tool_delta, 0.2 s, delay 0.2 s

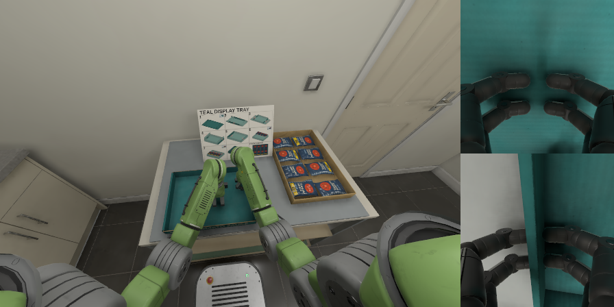R 94 722 395, 19 98 2, -98 19 -9, 7, tips 18 -10 125, 18 13 126, -18 14 128, -18 -8 127. L -60 735 337, 0 100 1, -11 -1 99, 16, tips 19 16 128, 18 -15 127, -18 -15 127, -18 16 128. Base. Camera 741, 0 76 65, 100 0 0

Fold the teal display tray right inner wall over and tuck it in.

R500504509495500499493t500503498i499489495m500494497r500518486 L502497511501500500507t500503503i500496503m500497503r500504503 B500500500
